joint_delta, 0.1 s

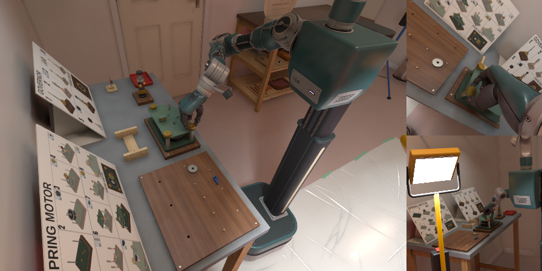R joints 33 58 -51 135 32 -78 55, 430 -139 94, -1 -1 -100, 99 17 -1, 12, tips 14 27 124, 18 63 126, 7 45 70, -10 43 61, -22 41 55. Torso joints 769. Base. Camera 658 470 671, -30 -65 -70, -93 36 7

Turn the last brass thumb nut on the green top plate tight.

R501499500500500498501488t503499500i497502500m500500500l501500499 B500500500
